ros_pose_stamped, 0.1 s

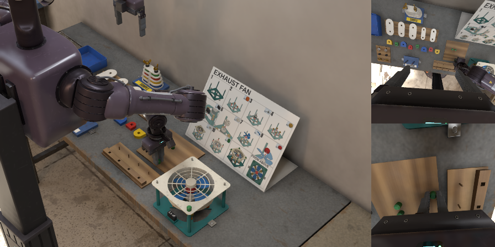R 408 -100 25, 0 0 -100, -100 8 0, 15. L 511 116 467, 0 0 -100, 0 -100 0, 110. Base. Camera -576 -1173 1452, 55 52 -65, 68 -73 -1
right_pose: {position: {x: 0.4083, y: -0.0998, z: 0.0246}, orientation: {x: 0.679, y: -0.734, z: 0.000, w: 0.000}}
right_gripper: {position: 0.0150}
left_pose: {position: {x: 0.5105, y: 0.1157, z: 0.4667}, orientation: {x: -1.000, y: 0.000, z: 0.000, w: 0.000}}
left_gripper: {position: 0.1100}
base: {forward: 0.0000, left: 0.0000, turn_left: 0.000}

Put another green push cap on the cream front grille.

right_pose: {position: {x: 0.4080, y: -0.1000, z: 0.0429}, orientation: {x: 0.679, y: -0.735, z: 0.000, w: 0.000}}
right_gripper: {position: 0.0000}
left_pose: {position: {x: 0.5104, y: 0.1154, z: 0.4668}, orientation: {x: -1.000, y: 0.000, z: 0.000, w: 0.001}}
base: {forward: -0.0001, left: -0.0001, turn_left: 0.000}
